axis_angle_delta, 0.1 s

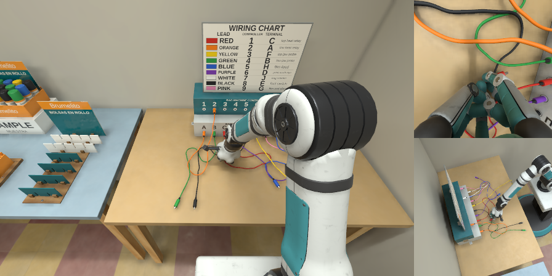R 586 108 855, 31 11 -94, 58 -81 10, 17, tips 0 25 106, 12 -5 149, 6 11 149, 4 -11 124, 23 9 79. Base. Head 0 45. Camera 24 187 1557, 71 0 -71, 0 -100 0

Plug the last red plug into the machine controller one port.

position: -0.1 0.0 1.1; rotation: -0.45 0.84 0.31 0.1; gripper: 2.3; thumb: 0.0 0.3 -0.7; index: -0.8 1.3 -0.7; middle: 0.3 -1.4 -0.5; ring: 0.8 -0.5 -1.2; little: -0.2 -0.3 1.3
base: 0.0 0.0 0.0
